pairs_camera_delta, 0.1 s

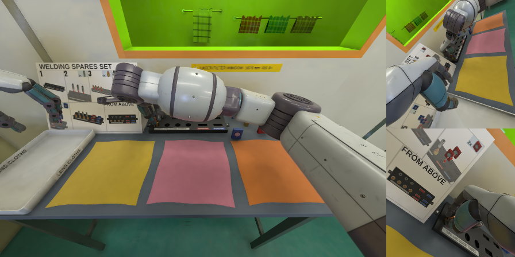R -177 -42 585, 10 70 71, -7 -71 70, 5, tips 22 44 153, 31 69 154, 5 70 155. L -446 -22 365, 0 77 64, -75 42 -51, 50, tips 21 -23 153, 30 -93 155, 5 -93 154. Base. Head 0 40. Camera 400, 0 -76 -64

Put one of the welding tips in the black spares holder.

R: position x=+0 y=+4 z=+3 grip=-5 thumb thumb_x=+1 thumb_y=+12 thumb_z=-4 index index_x=-1 index_y=-7 index_z=-2 middle middle_x=+1 middle_y=-9 middle_z=-4 | L: position x=+0 y=+0 z=+0 grip=+1 thumb thumb_x=+0 thumb_y=+0 thumb_z=+0 | base forward=+0 left=+0 turn_left=+0.0
